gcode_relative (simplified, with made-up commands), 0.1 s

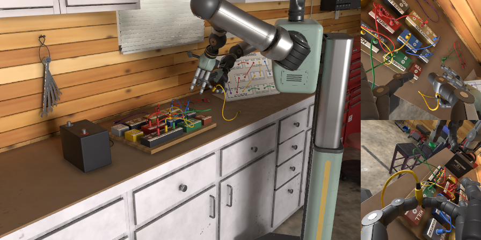R 418 -160 192, 18 88 -44, 85 9 52, 6, tips 0 -14 129, 23 77 145, 0 10 129, -23 78 145. L 468 -50 275, 43 -37 -82, 4 -90 42, 25, tips 0 22 145, 23 -100 131, 0 -20 146, -23 -102 129. Base. Camera 120 1580 658, 25 -91 -33, -97 -25 -2

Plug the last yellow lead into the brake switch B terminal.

T1 G91 G1 X0.0 Y0.0 Z0.0 A0.0 B0.0 C0.0 S0.0
T2 G91 G1 X-9.5 Y-18.2 Z-1.4 A-0.1 B-2.0 C-2.3 S24.5
